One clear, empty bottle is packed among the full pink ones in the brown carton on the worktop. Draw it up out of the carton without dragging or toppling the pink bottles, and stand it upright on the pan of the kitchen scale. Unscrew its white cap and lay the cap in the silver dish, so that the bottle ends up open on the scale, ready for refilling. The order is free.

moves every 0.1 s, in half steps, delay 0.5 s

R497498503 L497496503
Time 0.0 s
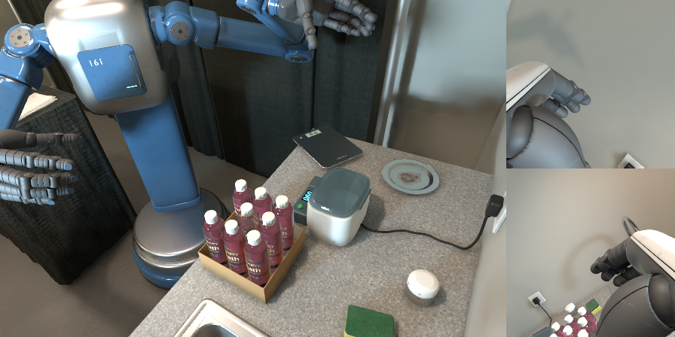C540 R399588381588532535541482411136t521485675i530648677m506649678r482650673l460647646e265646441 L548568459539541418408514463136t521515675i530352677m506351678r482350673l460353646e534618578

hold
Li501500500m501500500r500515502l500503502
Li503500500m502500500r501559491l502531509
Lm503500500r502584458l509576494
Li503499500r503572424l511587455
Lr501533433l506555432
Lr501506464l502516451
Ll501499481
Li500501500r501500498l501499494
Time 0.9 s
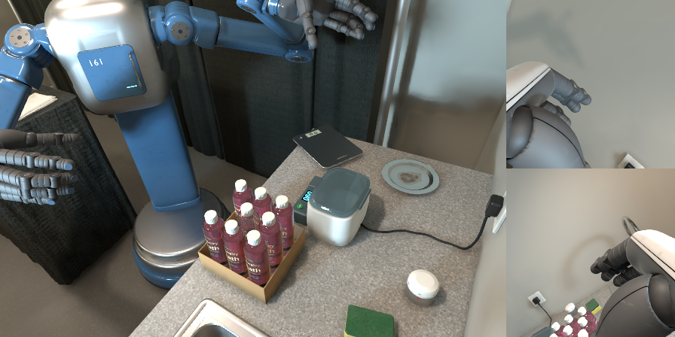C540 R399588381588532535541482411136t521485675i530648677m506649678r482650673l460647646e265646441 L548568459539541418408514463136t521515675i532352677m507351678r483391671l461373653e534618578

Rt500503501i500497501m500496500r500496500l500497501 L500506494499502501500t500496501i500504501m500504500l501499495
Rt500507501i500493501m500493500r500493500l500495503 L504520482497504503500t500493501i500506500m500507500
Rt500510501i500490501m500490500r500490500l500493504 L510536465497508506500t500490501i500506499m500510500
Rt500511500i500490500m500489500r500490500 L516550451496512510500t500490501i500506499m500511500e491520503
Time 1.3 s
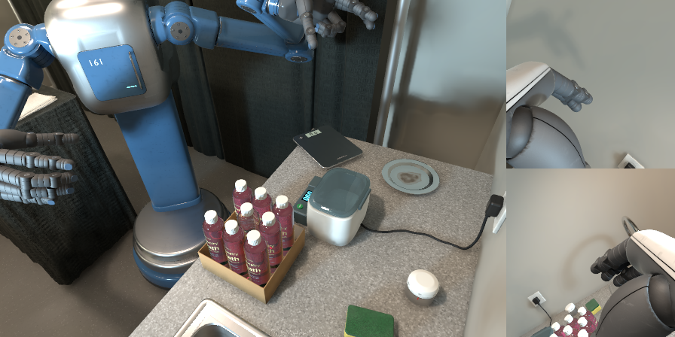C540 R399588381588532535541482411136t521485675i530648677m506649678r482650673l460647646e265646441 L548568459539541418408514463136t521516675i534352677m509351678r485443595l469446590e534618578

Rt500510500i500490500m500489500r500489500l501494503 L517564435496518510500t500490500i500507499m500511500e487526504
Rt500510500i500490500m500489500r500489500l501494503 L516574422496524510500t500490500i500509500m500511500e484534504
Rt500510500i500490500m500489500r500489500l500492503 L502578414496532499500t500489500i500510500m500511500e480540508
Rt500511500i500490500m500489500r500489500l500491503 L486576409497542483500t500489500i500511500m500511500e477540520
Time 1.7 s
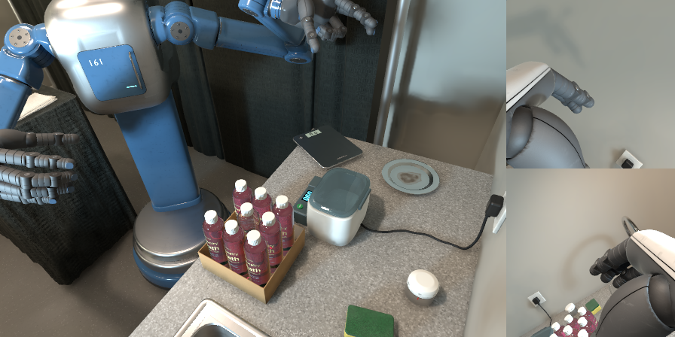C540 R399588381588532534541482411132t521490677i530642678m506644678r482644673l460644648e264646441 L549571456537541417407512465131t522510676i534360679m509356678r486443594l470445585e534619578

Rt500502500i500501500m500499500r500495500l500493503 L468566414497546472500t500489500i500511500m500511500e480534523
Rt500510500i500496500m500498500r500495500l500493502 L451550419495548466500t500490500i500511500m500511500e484522518
Rt500501500i500499500m500498500r500499500 L431538427492546460500t500490500i500511500m500511500e489518508
Rt500504500i500496500m500495500r500497500l500496500 L418526434490542456500t500490500i500511500m500511500e493514499
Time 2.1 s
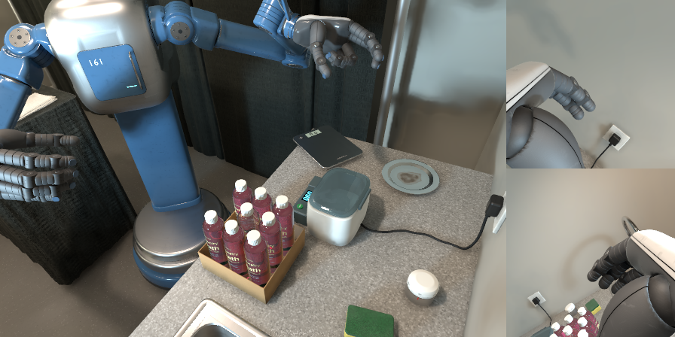C540 R399588381588532534541482411105t521503677i530629678m506630678r482630673l461635652e265646441 L552585441522542412403505478106t522497677i533370678m509370678r486443594l470445585e531625579

Ri500501500m500499500 L407516440490536453500t500491500i500511500m500511500e496518484
Rt500512500i500495500m500498500 L403506444490532450500t500491500i500511500m500511500e496522470
Rt500501500i500499500 L397504447492528446500t500491500i500505500m500505500e496526459
Rt500501500i500500499m500499500 L396506446493524442500t500497500i500505500m500504500e497526449
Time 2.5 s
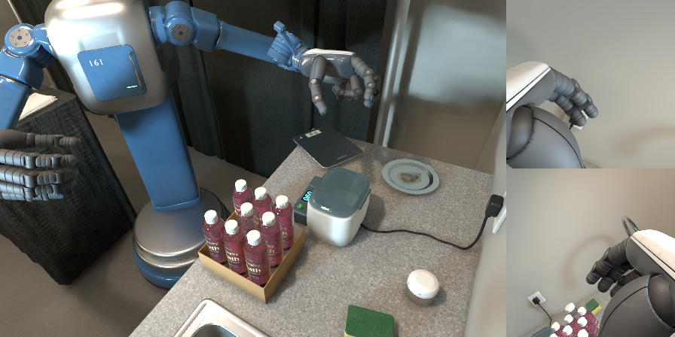C540 R399588381588532534541482411090t521512677i530624678m506624678r482622673l461625655e264646441 L544598422500539408404525510079t522484677i534384678m509384678r486443594l470445585e528630582

Rt500494500i500499500m500499500 L408506450503522446500t500494499i500504499m500504499r500500498l500500498e516488448
L431504459521520456500t499500500i500502500m500502500r500500499l500500499e543426455
Ri500498500 L451498470531516466500t500497500e555386462
L466496480531512475500t500492499i500504500m500503499r500499499l501500499e547390465
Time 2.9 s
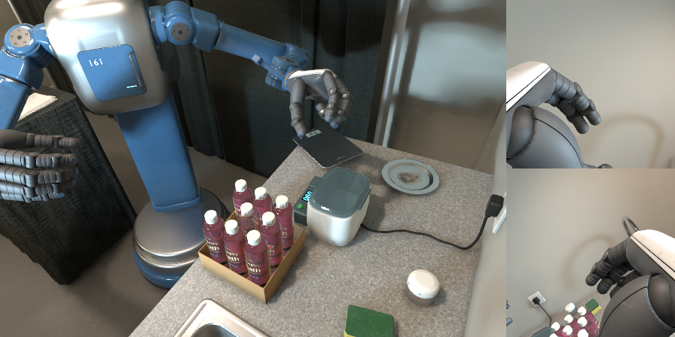C540 R399588381588532534541482411081t521518677i530620678m506621678r482620673l461622655e264646441 L525602409490536407423557530053t522473677i534398678m509398678r486443594l470445585e527632580

L476496487527508482500t500499500i500500501m500499500r500500501l501500501e533412468
L482496490524506485500t500501500i500499500e521436468
L483496491523506486500t500503501l500500501e513460465
L482498490524506487500e506482455
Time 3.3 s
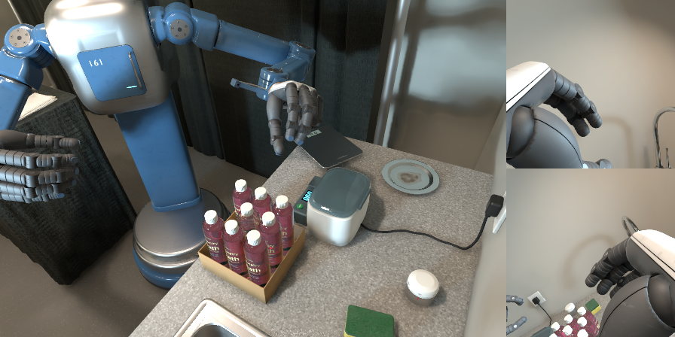C540 R399588380588532535541482411084t521514677i530619678m506619678r482620673l461623655e265646441 L508605398492547412453576545045t521468676i534401678m509402678r486443593l470445584e531628571

L482498487527504487500e502500445
L477496486527504487500e496518434
L476498484527506487500e491532425
L476500484527506487500e484540415
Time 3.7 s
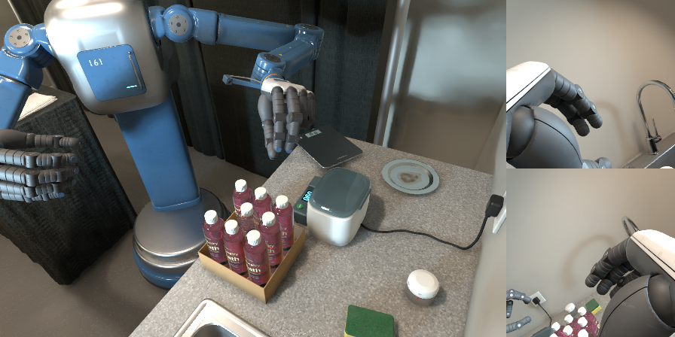C540 R399588381588532534541482411084t521514677i530619678m506619678r482620673l461623655e264646441 L504606395495564423465571561043t521466676i534401678m509401678r486443594l470445585e538610564

L476502479534504489500e477546394
L470506473541502490500e461552361
L466508466545504492500e447548341
L465510464550502496500e446520343
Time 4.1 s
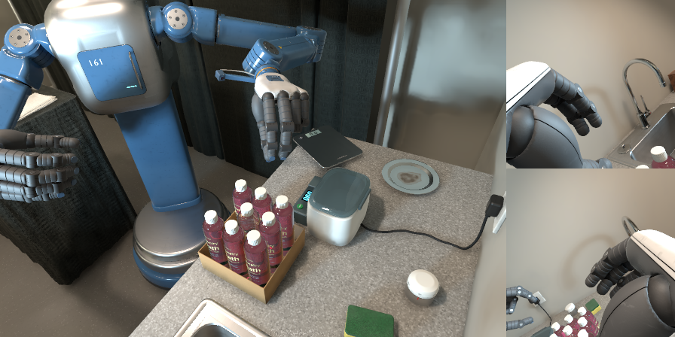C540 R399588381588532534541482411084t521514677i530619678m506619678r482620673l461623655e264646441 L501607393499577437473561575044t521466677i534401678m509401678r486443594l470445585e539608554

L468512464551502500500
L468516464545500503500e458468378
L468524462537500506500e458468395
L469526463524500504500
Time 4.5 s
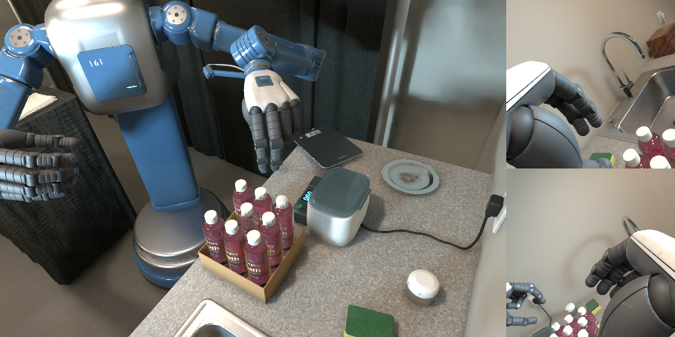C540 R399588381588532534541482411084t521514677i530619678m506619678r482620673l461623655e264646441 L496610389504591459479541589044t521466677i534401678m509401678r486443594l470445585e534617534

L473524470510500501500
L483516483
hold
hold
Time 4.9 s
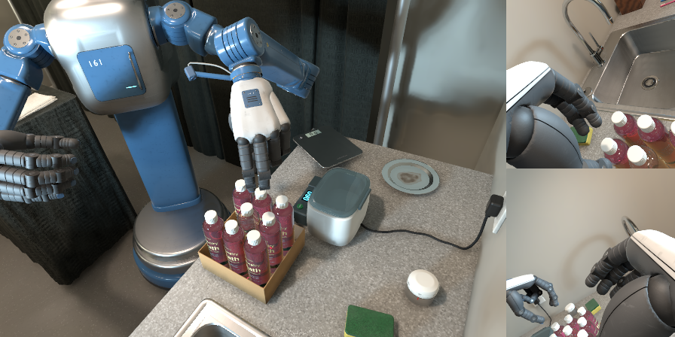C540 R399588380588532535541482411084t521514677i530619678m506619678r482620673l461623655e264646441 L490615383502600492480508598044t521466677i534401678m509401678r486443594l470445585e525616505

L499498501
L499498501500500500500
hold
hold
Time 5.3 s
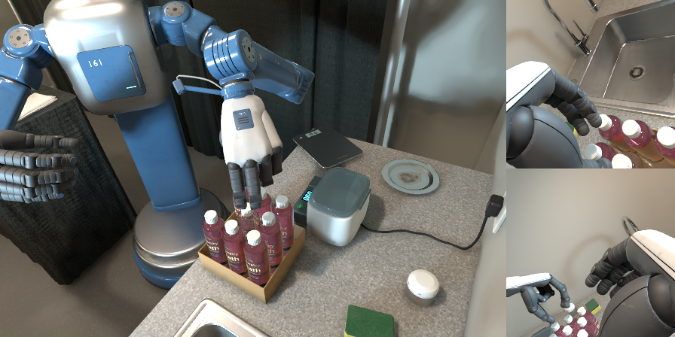C540 R399588380588532535541482411084t521514677i530619678m506619678r482620673l461623655e264646441 L485620377500600501480499598044t521466677i534401678m509401678r486443594l470445585e519615495

R496496504
hold
hold
hold
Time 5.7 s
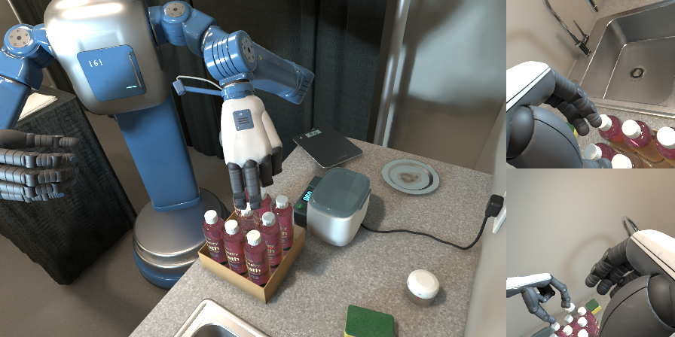C540 R399588381588532534541482411084t521514677i530619678m506619678r482620673l461623655e264646441 L485620377500600500480500598044t521466677i534401678m509401678r486443594l470445585e519615495

L494510508
L493524518
L493540524
R497496503 L494548523
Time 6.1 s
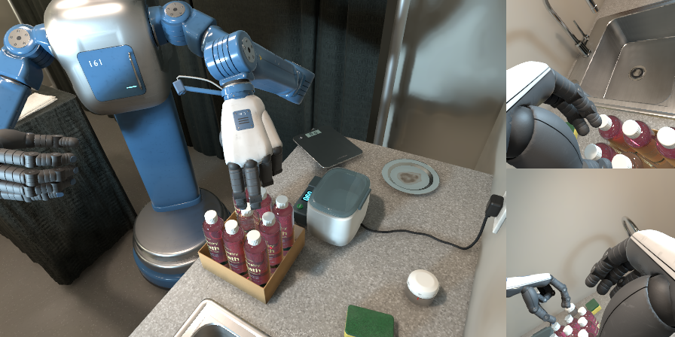C540 R398588381588532534541482411084t521514677i530619678m506619678r482620673l461623655e264646441 L486620377500600500480500598044t521466677i534401678m509401678r486443594l470445585e519615495

L496550516
L496546507
L497538503
L497530503
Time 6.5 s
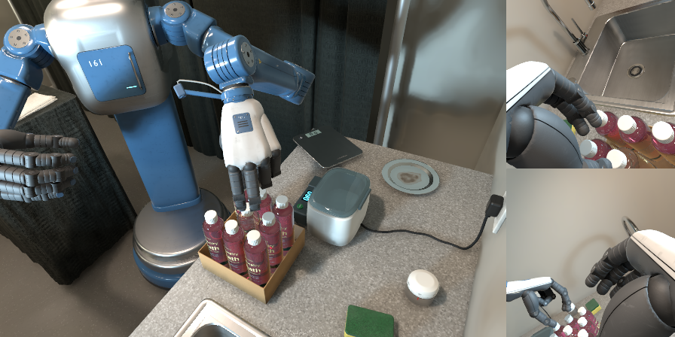C540 R398588381588532535541482411084t521514677i530619678m506619678r482620673l461623655e264646441 L485623379500600500480500598044t521466677i534401678m509401678r486443594l470445585e520617497

L497514503
L499502501
hold
hold
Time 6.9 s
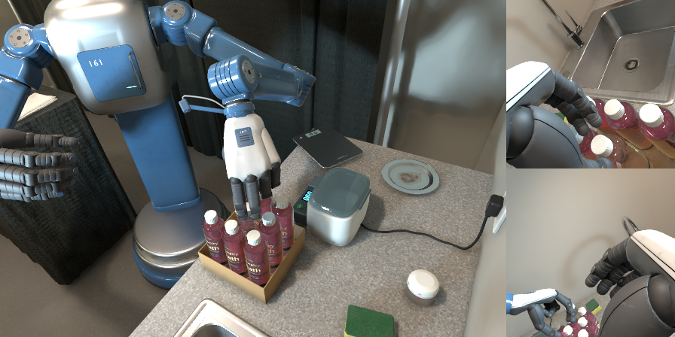C540 R398588381588532534541482411084t521514677i530619678m506619678r482620673l461623655e264646441 L484634382500600500481500598044t521466677i534401678m509401678r486443594l470445585e521622502

hold
hold
L496496504
L496494504
hold
